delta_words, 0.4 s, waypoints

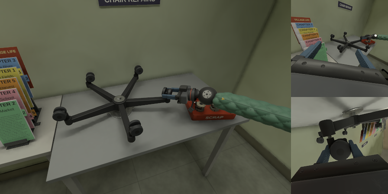R 116 457 638, -88 22 42, -44 0 -90, 57. L -560 264 204, 45 7 89, 88 12 -46, 110. Base. Head -12 37. Camera 598, 0 61 80, 100 0 0

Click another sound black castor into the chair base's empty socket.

R down 16 near 1 tipaway 0 close 10 L near 1 B500501500
